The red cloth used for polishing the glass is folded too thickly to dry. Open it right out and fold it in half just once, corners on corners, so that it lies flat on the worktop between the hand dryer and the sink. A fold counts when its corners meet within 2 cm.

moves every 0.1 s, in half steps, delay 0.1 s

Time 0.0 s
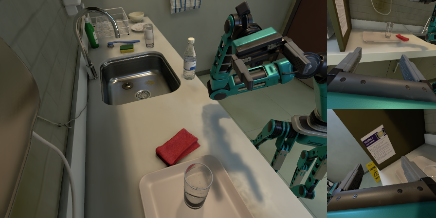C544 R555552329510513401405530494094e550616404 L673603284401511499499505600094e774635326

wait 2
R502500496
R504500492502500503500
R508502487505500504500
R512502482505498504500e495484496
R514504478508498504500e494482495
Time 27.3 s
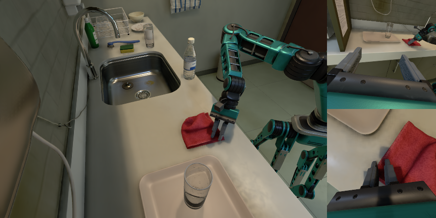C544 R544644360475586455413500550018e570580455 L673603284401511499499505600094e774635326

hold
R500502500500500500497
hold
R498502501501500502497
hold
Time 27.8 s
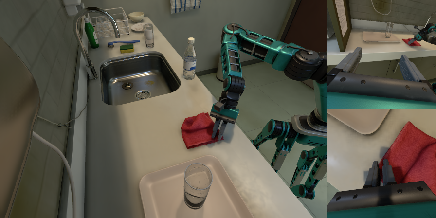C544 R544644360475586455413501549013e570580455 L673603284401511499499505600094e774635326

R498502501500500500497
hold
R500502500500500500497
hold
hold
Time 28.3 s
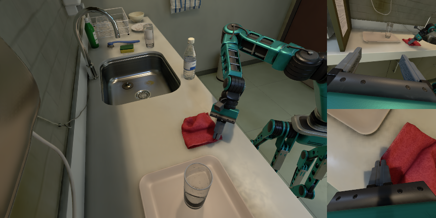C544 R544644360474585455413500549002e571580455 L673603284401511499499505600094e774635326

R497490500
R494472499
R492458499500500500507
R493456497
R496468498
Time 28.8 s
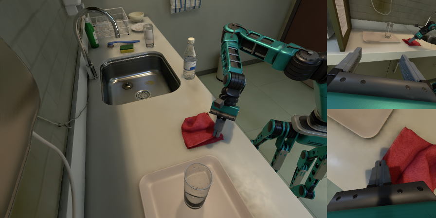C544 R543639360475585455413500549002e571580456 L673603284401511499499505600094e774635326

R497486500
hold
hold
hold
hold
R483474497500512500500e492508496
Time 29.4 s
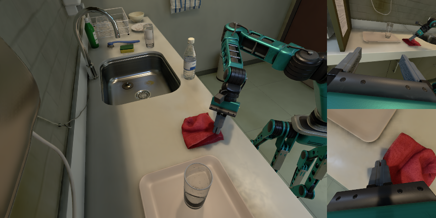C544 R542635359475585455413500549002e571580456 L673603284401511499499505600094e774635326

R465446495498522501500
R453436492500528503500
R443438489500532503500
R433446484497534502500
R424456482498534504500
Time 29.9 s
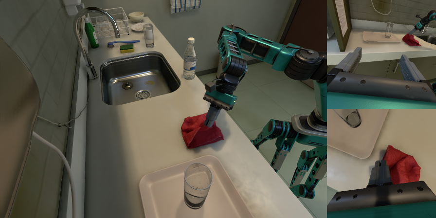C544 R531620357464585461427500568002e567580451 L673603284401511499499505600094e774635326

R419468481496532505500
R417478480496532505500
R415492479496534505500
R414508475499534506500
R417522475499534506500
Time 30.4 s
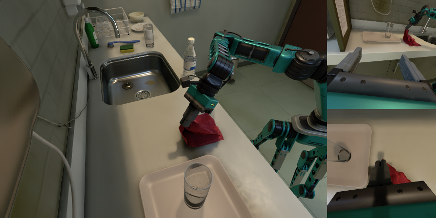C544 R510614352451582471449500586002e556581438 L673603284401511499499505600094e774635326

R420532476497532507500
R425544477499532506500
R431554478499534506500
R438562478499534506500
R447566481499530506500
